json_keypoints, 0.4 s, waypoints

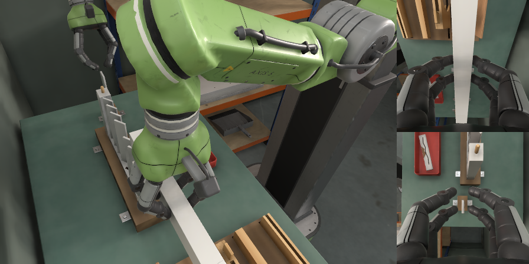R 561 -276 200, -1 48 -88, 100 2 0, 18, tips 18 -17 147, 18 17 147, -18 17 147, -18 -17 147. L 591 225 250, 0 1 -100, 100 -1 0, 23, tips 18 19 146, 18 -20 145, -18 -20 145, -18 19 145. Base. Camera 694 436 613, -40 -60 -69, -86 50 6
{"right": {"points": [562.8, -334.3, 304.9, 542.2, -276.8, 199.9, 580.1, -276.0, 199.7], "thumb": [18.4, -17.0, 146.9], "index": [18.4, 16.9, 146.8], "middle": [-18.4, 17.1, 146.5], "ring": [-18.4, -17.2, 146.9]}, "left": {"points": [590.7, 224.5, 370.4, 611.8, 224.9, 250.4, 569.3, 225.5, 250.4], "thumb": [18.4, 18.9, 145.8], "index": [18.4, -19.6, 145.5], "middle": [-18.4, -19.5, 145.5], "ring": [-18.4, 19.0, 145.3]}, "base": [0.0, 0.0, 0.000]}

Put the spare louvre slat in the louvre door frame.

{"right": {"points": [560.7, -330.0, 276.4, 542.2, -272.5, 171.0, 579.9, -272.8, 171.0], "thumb": [18.4, -17.1, 146.9], "index": [18.4, 17.0, 146.8], "middle": [-18.4, 17.2, 146.5], "ring": [-18.4, -17.3, 146.8]}, "left": {"points": [589.9, 225.5, 371.0, 603.4, 225.9, 250.9, 576.0, 226.3, 251.0], "thumb": [18.4, 6.6, 140.8], "index": [18.4, -1.3, 138.5], "middle": [-18.4, -1.3, 138.5], "ring": [-18.4, 2.9, 139.3]}, "base": [0.1, 0.0, 0.000]}
